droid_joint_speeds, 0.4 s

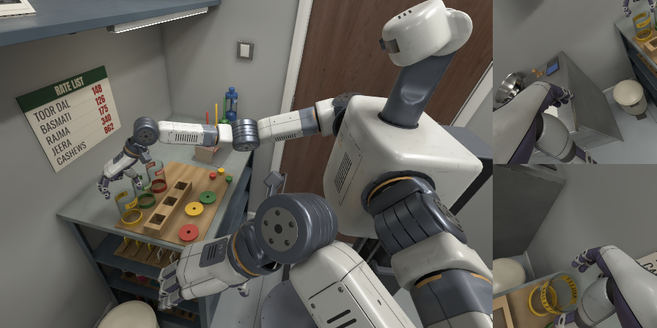R joints 65 3 -38 45 41 -65 -7, 762 -47 1007, 0 0 -100, 86 51 0, 80, tips 15 -1 125, 24 95 126, 6 94 126, -10 40 66, -21 39 59. L joints 121 88 -97 140 -100 82 -127, 400 310 1185, 0 0 -100, -100 0 0, 96, tips 15 12 123, 21 -106 124, 4 -106 125, -13 -107 122, -28 -104 102. Torso joints 779. Base. Camera 350 499 1589, 2 -79 -61, -99 -9 7

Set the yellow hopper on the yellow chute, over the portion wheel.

[-0.07, -0.02, 0.00, -0.07, -0.01, 0.11, -0.04, 0.25, 0.000, 0.009, 0.000, 0.000, -0.010, 0.000, 0.000, -0.009, 0.000, 0.000, 0.000, 0.000, 0.000, 0.000, 0.000, 0.00, 0.00, 0.00, 0.00, 0.00, 0.00, 0.00, 0.00, 0.000, 0.000, 0.000, 0.000, 0.000, 0.000, 0.000, 0.000, 0.000, 0.000, 0.000, 0.000, 0.000, 0.000, 0.000, 0.000, 0.000, 0.000, 0.000]
